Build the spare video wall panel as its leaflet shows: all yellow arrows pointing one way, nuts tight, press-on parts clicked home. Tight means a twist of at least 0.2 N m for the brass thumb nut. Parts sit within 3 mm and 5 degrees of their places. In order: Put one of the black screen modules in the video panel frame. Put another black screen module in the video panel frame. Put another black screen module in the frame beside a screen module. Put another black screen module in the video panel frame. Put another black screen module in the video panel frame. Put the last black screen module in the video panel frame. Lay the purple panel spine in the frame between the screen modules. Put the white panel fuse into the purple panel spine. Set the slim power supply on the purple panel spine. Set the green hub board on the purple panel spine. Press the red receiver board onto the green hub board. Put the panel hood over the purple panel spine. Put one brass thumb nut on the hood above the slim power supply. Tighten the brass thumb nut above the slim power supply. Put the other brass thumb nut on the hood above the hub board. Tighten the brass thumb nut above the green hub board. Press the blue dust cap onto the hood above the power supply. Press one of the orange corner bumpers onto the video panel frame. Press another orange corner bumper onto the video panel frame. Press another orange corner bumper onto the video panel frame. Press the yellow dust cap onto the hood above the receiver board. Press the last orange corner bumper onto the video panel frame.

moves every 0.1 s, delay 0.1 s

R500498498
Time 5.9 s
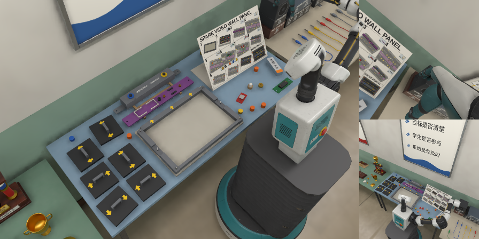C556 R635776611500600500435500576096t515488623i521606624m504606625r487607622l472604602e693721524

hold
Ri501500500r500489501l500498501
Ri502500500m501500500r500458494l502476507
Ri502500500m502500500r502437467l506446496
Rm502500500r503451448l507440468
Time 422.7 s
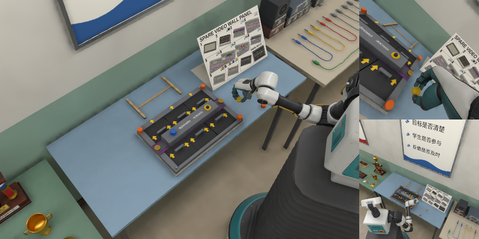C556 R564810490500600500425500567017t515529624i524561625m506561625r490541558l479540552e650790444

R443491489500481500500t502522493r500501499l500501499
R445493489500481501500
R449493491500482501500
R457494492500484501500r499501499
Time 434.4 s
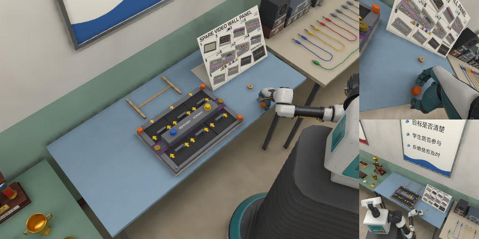C556 R605838501500600500481500598040t515519624i524575625m506575625r490540566l479539559e684782445

hold
Rt500505500i500495500m500495500
hold
Rt500505500i500495500m500495500
Rt500504500i500495500m500494500
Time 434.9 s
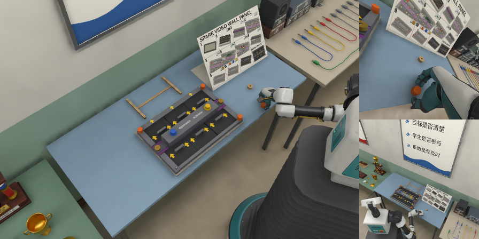C556 R605838501500600500481500598032t515523624i524570625m506570626r490540566l479539559e684782445

Rt500504500i500495500m500495500
Rt500504500i500495500m500494500
Rt500504500i500495500m500494500
Rt500505500i500495500m500494500
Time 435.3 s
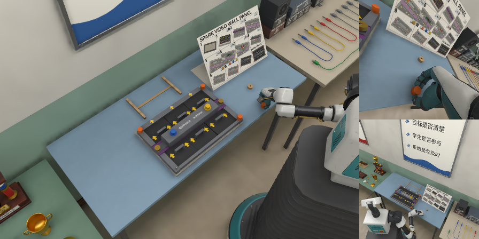C556 R605838501500600500481500598021t515528624i524564625m506563626r490540566l479539559e684782445

Rt500500499i500495500m500494500
Rt501507498i499497499m500497498
Rt502520494i498493497m499493496r500500498l500501498
Rt503531488i497489495m499489493r500500497l501500497
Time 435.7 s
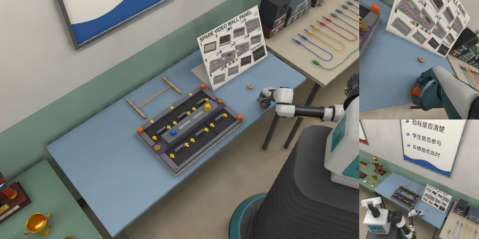C556 R605838501500600500481500598017t515528624i524561625m506560626r490540565l479539559e684782445

R499493499t503531488i498486495m499487493r500500497l501500497
R499483499i498484494m500485493r500500497l501500498
R498471499r500500497l500500498
R496463499l500500498
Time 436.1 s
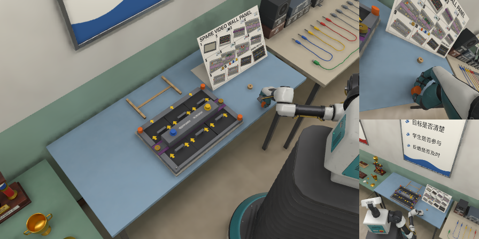C556 R605833501500600500481500598014t515531624i525561625m506560625r490540562l479539556e685780448

R494462498r500500497l500501498
R491469497
R492480497r500501497l500501498
R494490498
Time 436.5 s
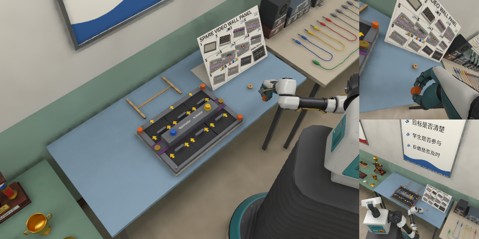C556 R602820500500600500481500598014t515531624i525561625m507560625r490540559l479540553e685778454

hold
R499499499r500501499l500501499
hold
hold
Rr499501499 B504505506
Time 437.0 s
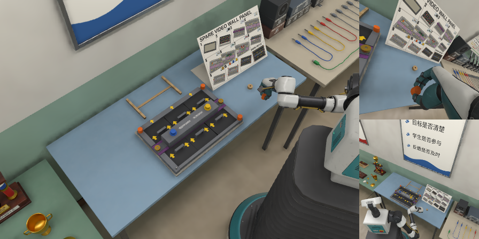C556 R602818500500600500481500598014t515531624i525561625m507560625r490542556l478541551e684778454

B510513517
B517523529
B523532540
B529540549
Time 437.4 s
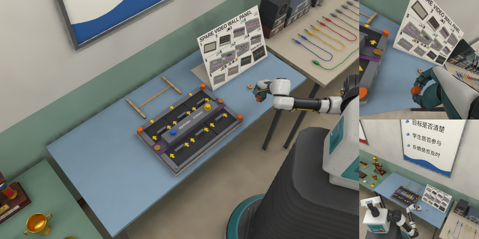C556 R588818493500600500475500597014t515531624i525561625m507560625r490542556l478542551e667780449

B533546557
B535551563
B536553565
B537554566
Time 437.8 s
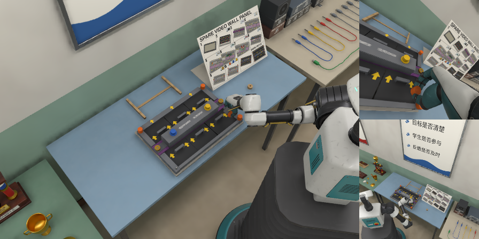C556 R547818466500600500458500591014t515531624i525561625m507560625r490542556l478542551e633779438

B536552564
B533548559
B530543554
B525536546
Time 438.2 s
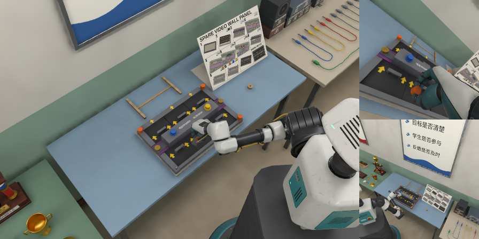C556 R510818430500600500442500581014t515531624i525561625m507560625r490542556l478542551e601778421

B519527534
B514518523
B507509512
hold
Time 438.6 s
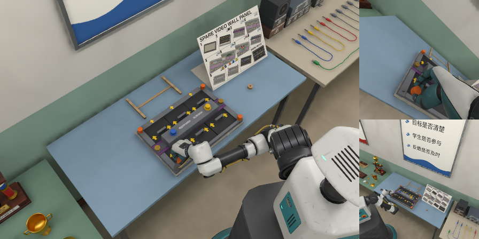C556 R495818410500600501434500575014t515531624i525561625m507560625r490542556l478542551e590778413

hold
hold
hold
Rt504529488r500501500
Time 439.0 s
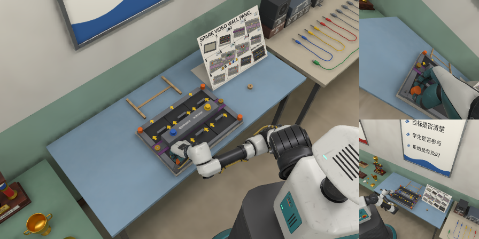C556 R496819411500600500434500575014t515531624i525561625m507560625r490542556l478542551e590778412

hold
hold
hold
hold
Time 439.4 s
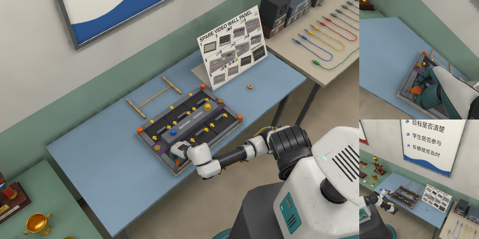C556 R495818410500600500434500575014t516531624i525561625m507560625r490543556l478542551e590778412

hold
R495502494
R490505490
R491509491
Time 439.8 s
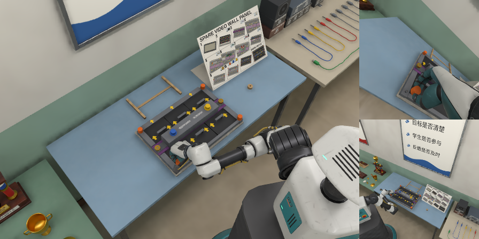C556 R494819409500600500434500575014t516531624i525561625m507560625r490543556l478542551e588782407

R496511495
R499508498
hold
hold
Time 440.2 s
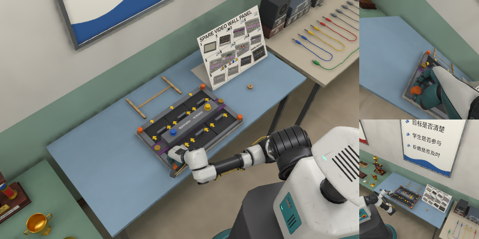C556 R493823408500600500434500575014t516531624i525561625m507560625r490543556l478542551e588784403

hold
R500502501
R501506503
R500506502
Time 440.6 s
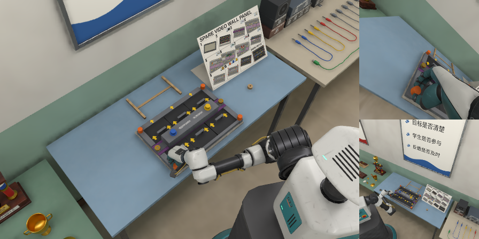C556 R493824408500600500434500575014t516531624i525561625m507560625r490543556l478542551e588783404

R500503500
R500502499
R500503499
R500504499
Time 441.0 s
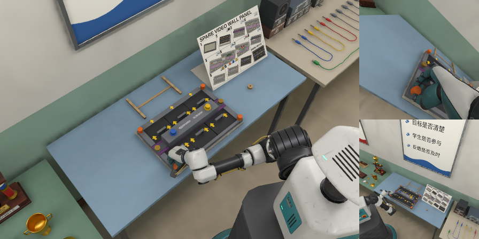C556 R493826409500600500434500575014t516531624i525561625m507560625r490543556l478542551e589783404

R500503499
hold
hold
R499499499
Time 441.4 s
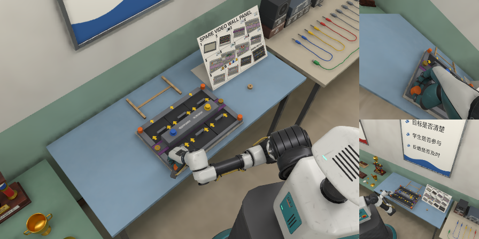C556 R493828409500600500434500575014t516531624i525561625m507560625r490543556l478542551e589784403

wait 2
R500500499
R500502499
R500505499
R499508499
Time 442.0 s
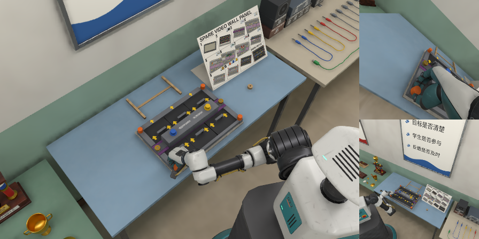C556 R493828409500600500434500575014t516531624i525561625m507560625r490543556l478542551e589784403

R500510499
R500512499
R500512499
R500511499
